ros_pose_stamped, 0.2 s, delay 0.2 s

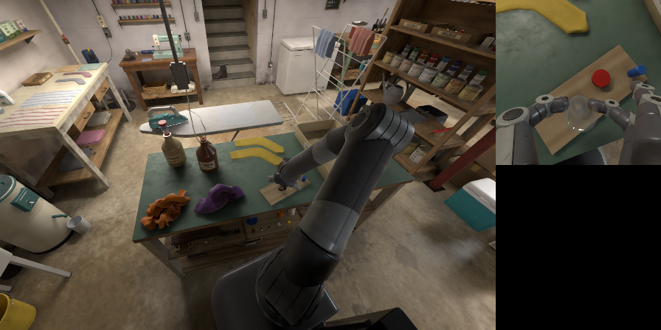R 529 -315 70, 41 -25 -88, -51 -86 0, 30, tips 0 -27 157, 30 99 174, 0 26 159, -30 99 175. Camera 13 124 899, 63 -28 -73, -40 -92 0
pose: {position: {x: 0.5286, y: -0.3148, z: 0.0699}, orientation: {x: 0.935, y: -0.257, z: 0.236, w: 0.067}}
gripper: {position: 0.0300}
thumb: {thumb_x: 0.0000, thumb_y: -0.0275, thumb_z: 0.1570}
index: {index_x: 0.0303, index_y: 0.0991, index_z: 0.1744}
middle: {middle_x: 0.0000, middle_y: 0.0259, middle_z: 0.1591}
ring: {ring_x: -0.0303, ring_y: 0.0993, ring_z: 0.1747}

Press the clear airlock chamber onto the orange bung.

pose: {position: {x: 0.5680, y: -0.2721, z: 0.1284}, orientation: {x: 0.944, y: -0.223, z: 0.235, w: 0.057}}
gripper: {position: 0.0150}
thumb: {thumb_x: 0.0000, thumb_y: -0.0096, thumb_z: 0.1487}
index: {index_x: 0.0303, index_y: 0.0951, index_z: 0.1764}
middle: {middle_x: 0.0000, middle_y: -0.0032, middle_z: 0.1429}
ring: {ring_x: -0.0303, ring_y: 0.0969, ring_z: 0.1759}
